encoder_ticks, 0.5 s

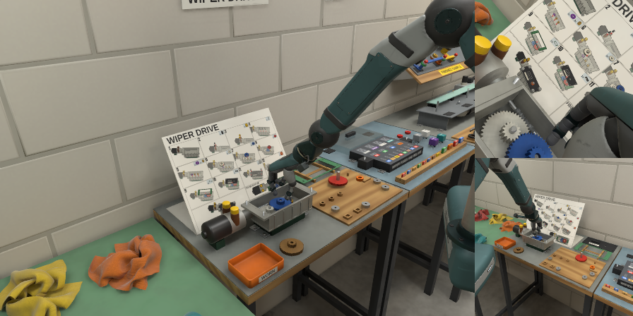R joints -75 44 101 -2 0, 200 599 949, 0 1 -100, 25 97 1, 14, tips 15 27 124, 15 67 125, 6 44 73. Torso joints 721. Base. Camera -648 315 1472, 82 40 -41, 43 -90 -4
1190,2546,3194,2024,2051,14,15,27,124,15,67,125,6,44,73,721,0,0,2048

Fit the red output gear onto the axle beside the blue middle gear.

1296,2512,3219,2030,2051,12,15,28,125,16,66,126,6,43,73,721,0,0,2048
